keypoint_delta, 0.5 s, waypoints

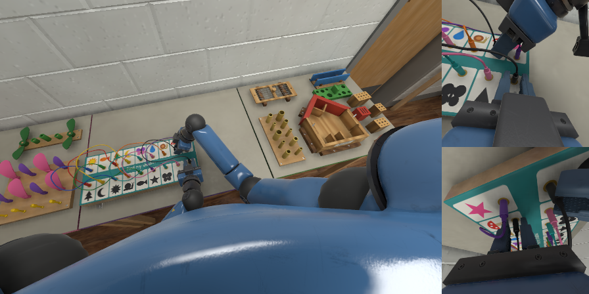R -206 703 349, -50 87 -4, 8 -1 -100, 23. L -143 703 283, -21 51 84, 97 0 24, 23. Base. Camera 769, 0 89 46, 100 0 0

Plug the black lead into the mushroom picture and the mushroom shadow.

R526445507496498502496499502 L506463478506496503497497501 B500500500
